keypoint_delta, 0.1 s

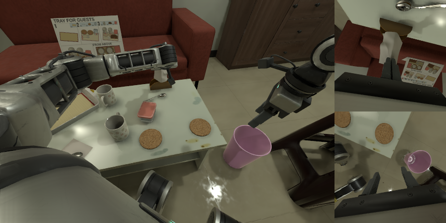R 274 300 250, -13 99 11, 66 0 75, 60. L -30 329 595, -14 61 78, -98 1 -19, 2. Base. Head 28 48. Camera 500, 0 74 67, 100 0 0

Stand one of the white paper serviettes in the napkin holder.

L501501507500500499491500498 B500500500 E499500
